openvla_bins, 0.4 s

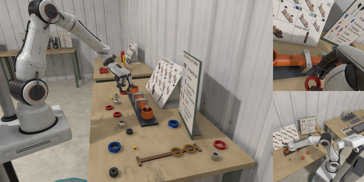R -88 -11 1171, 2 93 36, 90 14 -41, 28, tips 22 44 175, 33 91 177, 8 95 177, -15 61 80, -31 59 72. Base. Camera 549, -3 -92 -38

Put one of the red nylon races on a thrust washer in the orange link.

165 80 193 125 68 104 24 128 128 128 128 128 128 128 128 128 128 128 128 128 128 128 128 128 128
